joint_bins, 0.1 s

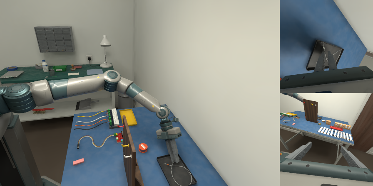R joints 61 23 -35 75 -79 84 -55, 710 -39 199, -4 88 -47, 100 6 1, 128. L joints 78 103 -104 66 -46 41 59, 377 907 30, 57 6 -82, 72 45 53, 13. Torso joints 644. Camera 858 490 723, -82 34 -45, 37 93 3

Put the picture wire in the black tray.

128 128 128 128 128 128 128 255 128 128 128 128 128 128 128 26 128
